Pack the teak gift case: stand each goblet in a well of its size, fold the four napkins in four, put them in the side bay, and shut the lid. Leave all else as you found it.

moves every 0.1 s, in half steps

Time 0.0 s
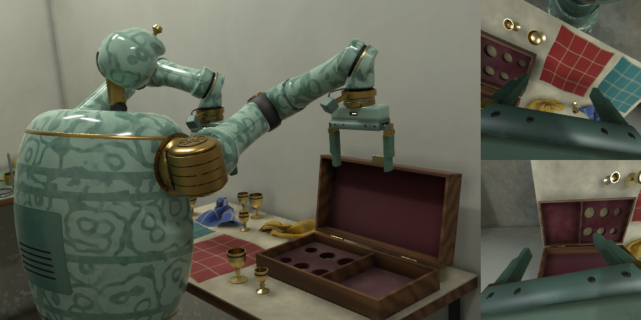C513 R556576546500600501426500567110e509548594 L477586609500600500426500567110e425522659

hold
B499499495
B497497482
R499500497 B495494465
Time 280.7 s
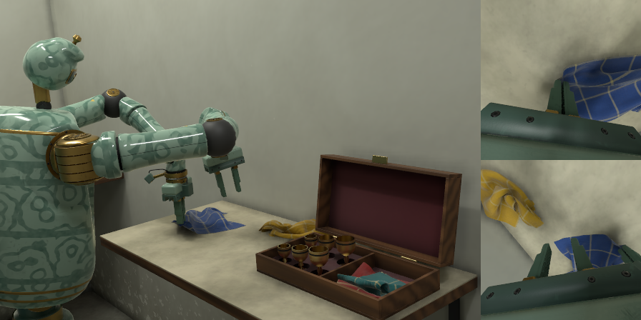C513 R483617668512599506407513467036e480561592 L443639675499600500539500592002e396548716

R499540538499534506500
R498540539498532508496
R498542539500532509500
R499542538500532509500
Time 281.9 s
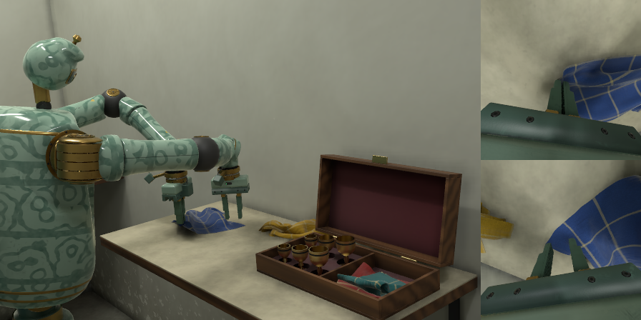C513 R483643686500600500401500516029e469574616 L443639675499600500539500592002e396548716

R499516502
R499508502
R500504500
hold
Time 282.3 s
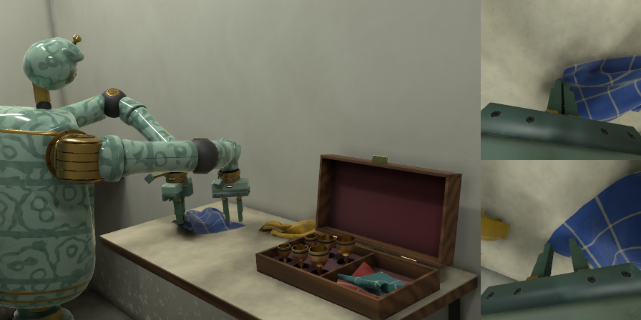C513 R483645686500600500401500516029e468576617 L443639675499600500539500592002e396548716

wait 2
R498500499
R498502499
R498506499
R498508499
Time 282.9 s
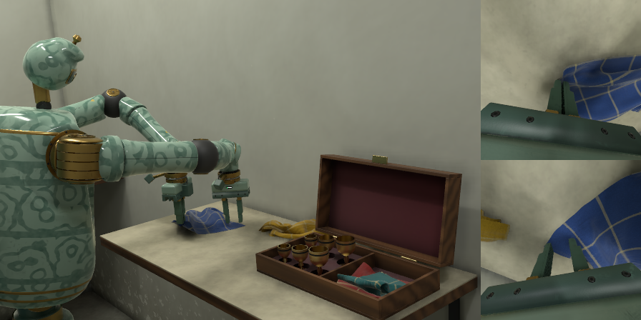C513 R483645686500600500401500516029e468576617 L443639675499600500539500592002e396548716

R498508499
hold
hold
R500500500
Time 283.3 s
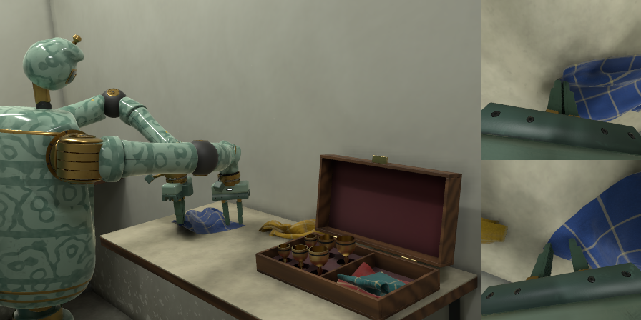C513 R483647686500600500401500516029e468577617 L443639675499600500539500592002e396548716

hold
hold
hold
R498502499
R498508499
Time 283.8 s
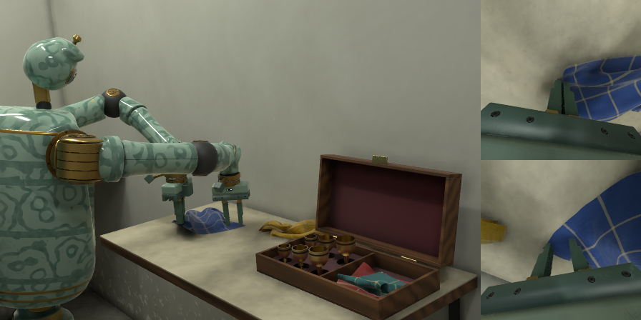C513 R483648686500600500401500516029e467577617 L443639675499600500539500592002e396548716

R498510499
R500508500
R500506500
hold
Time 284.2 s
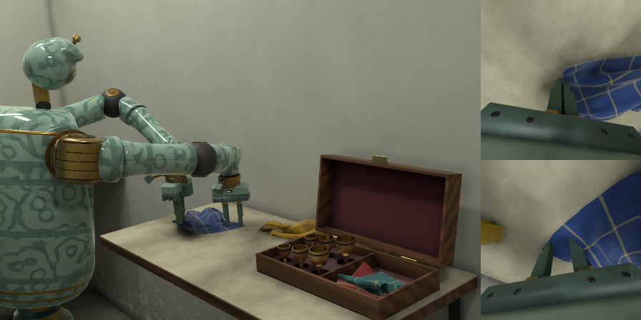C513 R483649686500600500401500516029e467578617 L443639675499600500539500592002e396548716

hold
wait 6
R499504497500500500500
R499504497499500502495
R500506500
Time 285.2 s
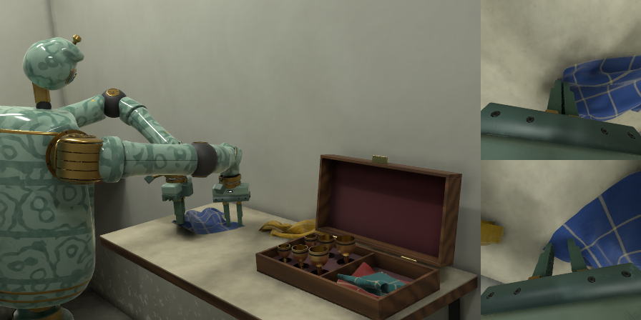C513 R483649686498600500401498516024e467578617 L443639675499600500539500592002e396548716

hold
hold
R498504499500500500496
hold
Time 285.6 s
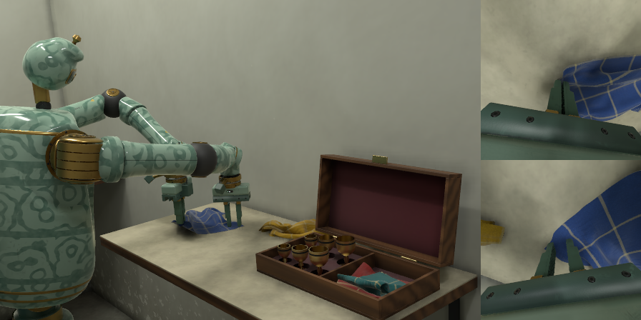C513 R483649686498600500401498516020e467578617 L443639675499600500539500592002e396548716

R499506497
hold
R499506497498500499495
hold
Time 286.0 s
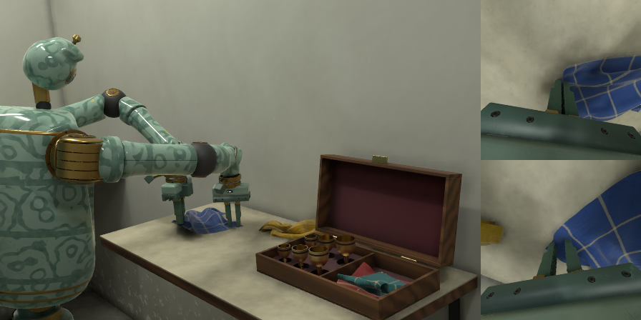C513 R483649686499600500401499516016e467578617 L443639675499600500539500592002e396548716

hold
R500504500500500500500
R500506500500500500492
R499506497500500500492
R499506497500500500495
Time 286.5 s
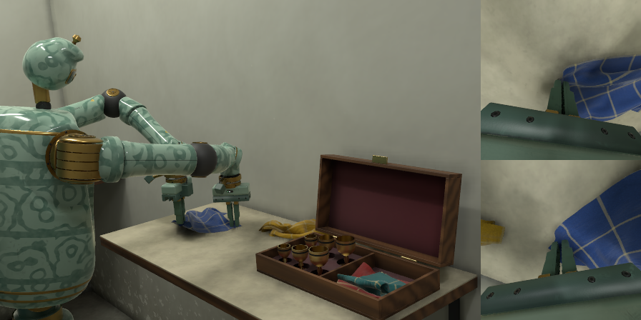C513 R483649686499600500401499516006e467579617 L443639675499600500539500592002e396548716

hold
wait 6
R498502499
R498500499
R498494499
